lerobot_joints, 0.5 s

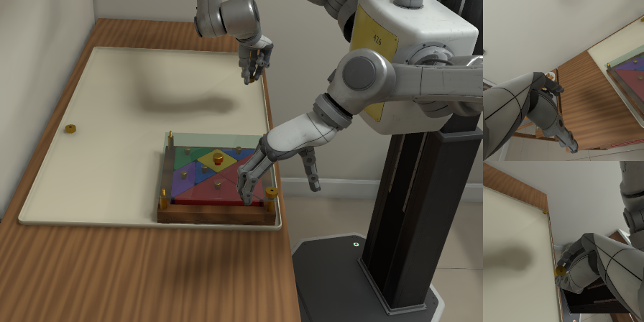R joints 102 50 -96 118 -57 100 36, 369 -155 144, 1 -2 -100, -69 -73 1, 19, tips 16 33 134, 25 68 136, 7 67 135, -11 47 60. L joints 50 121 -44 141 84 -50 53, 472 423 234, 0 0 -100, -100 0 0, 104, tips 9 10 133, 25 -112 135, 6 -113 135, -11 -113 131. Torso joints 627. Base. Camera 750 1144 810, -23 -79 -57, -97 24 6
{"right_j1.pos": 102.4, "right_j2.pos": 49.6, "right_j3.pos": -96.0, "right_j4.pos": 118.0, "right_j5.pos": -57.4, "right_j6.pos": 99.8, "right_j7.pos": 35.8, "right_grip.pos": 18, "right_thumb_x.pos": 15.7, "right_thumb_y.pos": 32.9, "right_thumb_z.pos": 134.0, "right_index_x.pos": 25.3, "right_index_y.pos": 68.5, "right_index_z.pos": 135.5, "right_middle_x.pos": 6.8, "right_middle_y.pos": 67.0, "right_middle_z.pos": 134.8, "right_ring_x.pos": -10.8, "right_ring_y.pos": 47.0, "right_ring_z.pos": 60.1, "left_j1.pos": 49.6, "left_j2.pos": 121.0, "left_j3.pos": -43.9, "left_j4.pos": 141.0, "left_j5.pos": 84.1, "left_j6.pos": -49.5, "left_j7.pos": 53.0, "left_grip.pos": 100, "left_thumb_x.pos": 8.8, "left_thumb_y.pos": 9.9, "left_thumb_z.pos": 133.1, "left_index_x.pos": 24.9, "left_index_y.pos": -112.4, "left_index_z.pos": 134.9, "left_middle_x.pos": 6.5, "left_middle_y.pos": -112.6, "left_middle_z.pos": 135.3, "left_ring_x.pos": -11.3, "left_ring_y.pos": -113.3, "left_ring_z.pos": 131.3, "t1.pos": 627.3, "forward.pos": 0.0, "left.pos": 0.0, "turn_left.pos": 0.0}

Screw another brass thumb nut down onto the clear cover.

{"right_j1.pos": 108.6, "right_j2.pos": 28.9, "right_j3.pos": -94.8, "right_j4.pos": 106.9, "right_j5.pos": -57.1, "right_j6.pos": 100.3, "right_j7.pos": 27.7, "right_grip.pos": 3, "right_thumb_x.pos": 15.7, "right_thumb_y.pos": 45.2, "right_thumb_z.pos": 130.9, "right_index_x.pos": 24.4, "right_index_y.pos": 59.4, "right_index_z.pos": 132.6, "right_middle_x.pos": 6.8, "right_middle_y.pos": 62.8, "right_middle_z.pos": 133.8, "right_ring_x.pos": -10.8, "right_ring_y.pos": 47.1, "right_ring_z.pos": 60.1, "left_j1.pos": 49.6, "left_j2.pos": 121.1, "left_j3.pos": -43.9, "left_j4.pos": 141.1, "left_j5.pos": 84.1, "left_j6.pos": -49.4, "left_j7.pos": 53.0, "left_grip.pos": 100, "left_thumb_x.pos": 8.8, "left_thumb_y.pos": 9.9, "left_thumb_z.pos": 133.1, "left_index_x.pos": 24.9, "left_index_y.pos": -112.4, "left_index_z.pos": 134.9, "left_middle_x.pos": 6.5, "left_middle_y.pos": -112.6, "left_middle_z.pos": 135.3, "left_ring_x.pos": -11.3, "left_ring_y.pos": -113.3, "left_ring_z.pos": 131.3, "t1.pos": 627.4, "forward.pos": 0.0, "left.pos": 0.2, "turn_left.pos": 0.0}
